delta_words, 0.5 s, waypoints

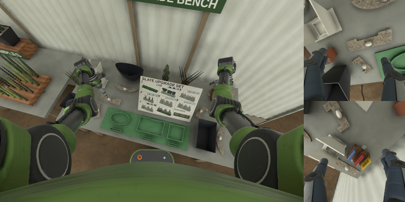R 478 824 469, 7 100 3, -43 0 90, 126, tips 0 -75 146, 12 74 147, -12 74 147. L -391 855 499, -13 99 7, 73 15 -66, 126, tips 0 75 145, 12 -74 147, -12 -74 147. Base. Camera 997, 0 90 43, 100 0 0

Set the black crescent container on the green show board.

R left 5 up 3 away 2 ccw 2 tipright 1 L right 2 up 26 away 1 tipaway 2 ccw 40 tipleft 1
